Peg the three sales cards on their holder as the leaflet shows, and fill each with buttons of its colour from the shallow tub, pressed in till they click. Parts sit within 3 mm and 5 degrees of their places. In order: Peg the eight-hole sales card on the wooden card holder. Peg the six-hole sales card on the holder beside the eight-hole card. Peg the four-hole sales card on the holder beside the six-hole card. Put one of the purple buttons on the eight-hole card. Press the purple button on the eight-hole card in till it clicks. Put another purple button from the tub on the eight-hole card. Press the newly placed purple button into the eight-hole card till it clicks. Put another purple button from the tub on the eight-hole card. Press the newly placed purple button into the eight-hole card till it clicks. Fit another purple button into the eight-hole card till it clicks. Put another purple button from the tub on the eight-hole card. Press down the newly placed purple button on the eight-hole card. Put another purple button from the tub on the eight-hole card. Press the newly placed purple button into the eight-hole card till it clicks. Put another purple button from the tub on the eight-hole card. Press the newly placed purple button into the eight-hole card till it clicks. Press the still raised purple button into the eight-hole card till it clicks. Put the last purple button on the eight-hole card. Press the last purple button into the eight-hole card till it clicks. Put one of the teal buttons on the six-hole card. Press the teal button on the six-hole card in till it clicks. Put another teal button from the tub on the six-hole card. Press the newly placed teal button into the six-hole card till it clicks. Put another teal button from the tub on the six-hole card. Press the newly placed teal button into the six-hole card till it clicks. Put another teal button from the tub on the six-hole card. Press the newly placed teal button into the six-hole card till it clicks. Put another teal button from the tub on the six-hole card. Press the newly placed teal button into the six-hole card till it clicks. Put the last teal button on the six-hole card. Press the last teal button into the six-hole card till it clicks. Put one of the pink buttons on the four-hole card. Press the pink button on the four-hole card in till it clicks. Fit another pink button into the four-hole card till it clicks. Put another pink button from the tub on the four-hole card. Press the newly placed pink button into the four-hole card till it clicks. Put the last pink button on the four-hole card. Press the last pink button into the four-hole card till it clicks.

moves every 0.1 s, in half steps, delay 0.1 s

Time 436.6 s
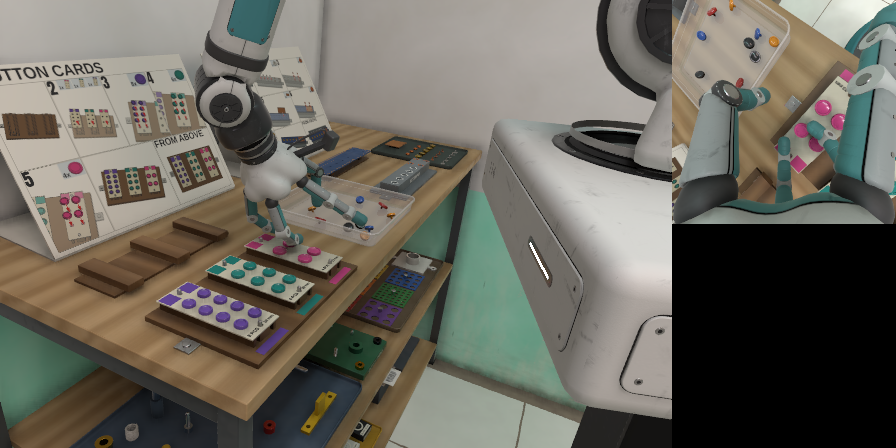C524 R491579437539583540441556441063t500461647i611464631m523532647r477533646l388464630e508438385

R493504508
R502504501i503499497
R503504499
R503506499
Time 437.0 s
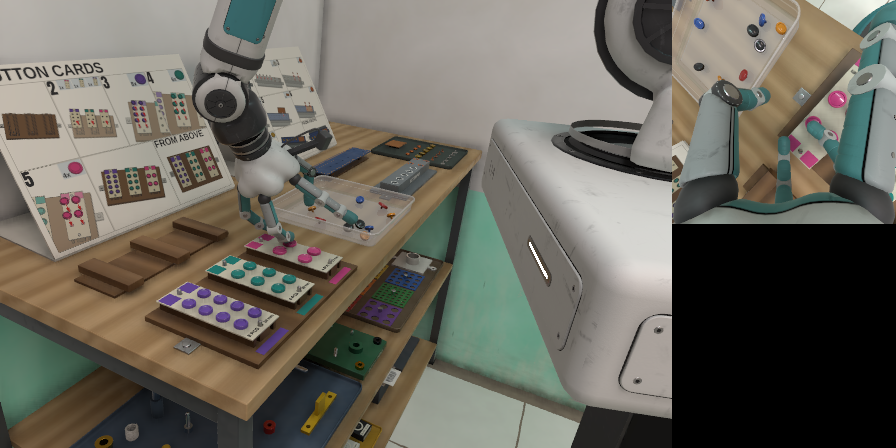C524 R488580440537585538440553440063t500461647i611464631m523532647r477532646l388464630e508439387

R503508499
R503506499
R502504501
hold
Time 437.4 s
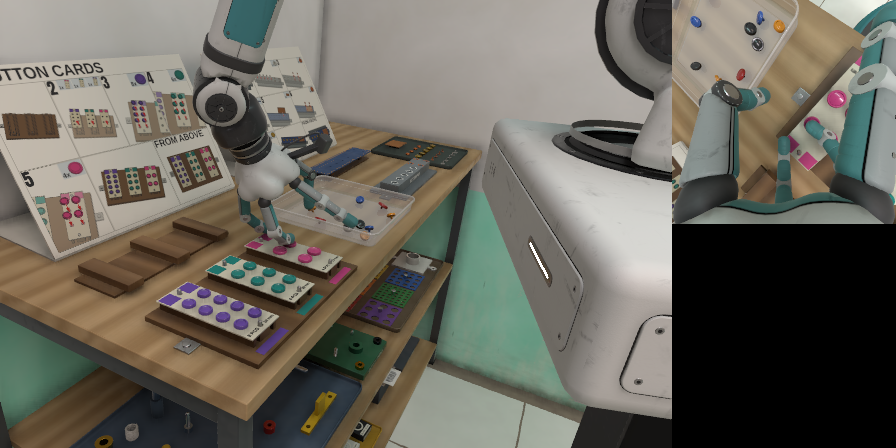C524 R488581440537585537440553440061t500461647i612464630m523530646r477532646l388464630e507440387

hold
R504492501m500504502
R504482501500500500500t500498500m501506502r499501500
R504474501494500505500t500495500m504507501r497504500
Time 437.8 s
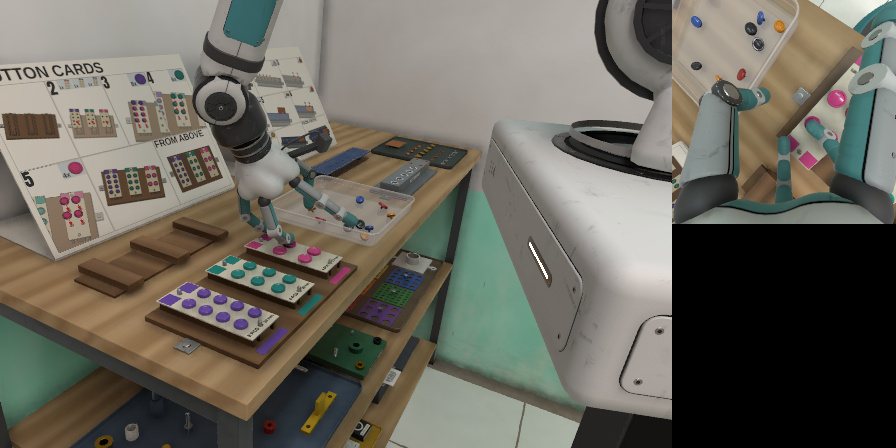C524 R488580440537585537440553440063t500461647i612464630m523532647r477532646l388464630e507440387

R506470500490500512500t500491500m505507500r495507500
R508468500484500518500t500489500m506507499r494509500
R511468499476500522500t500491500m505506499r494508500
R509470499473500525500
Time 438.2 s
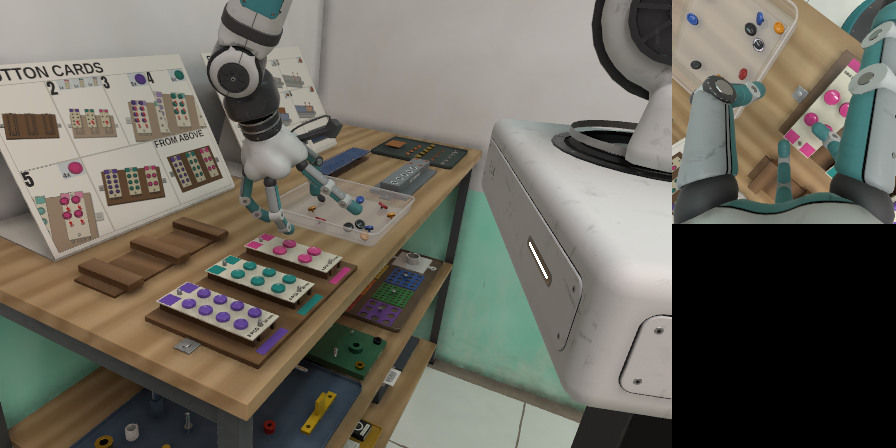C524 R489574440529591529436541435081t500451647i612464630m528539647r472539647l388464630e514433386

R510474495475500526500
R511480493476500524500m501501500
R511488491476500524500
R509494492481500521500
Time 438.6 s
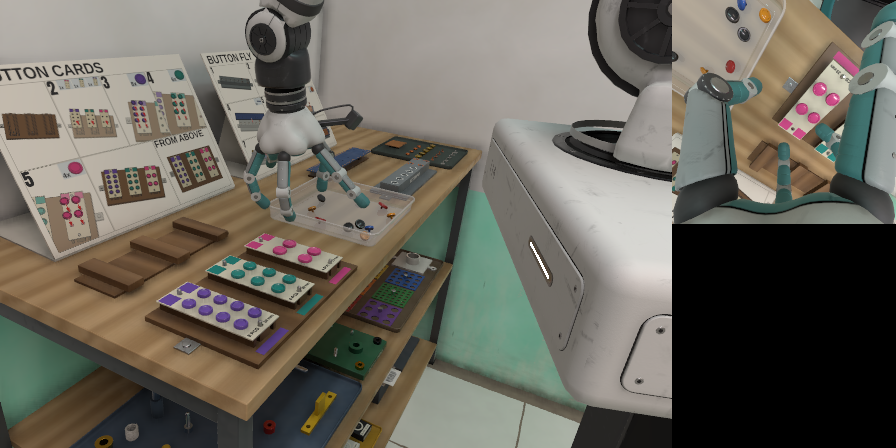C524 R491570438512599511430517430089t500447647i612464630m531542646r469543646l388464630e524427387

R508498494485500516500
R506502494488500511500
R504504495491500508500
hold
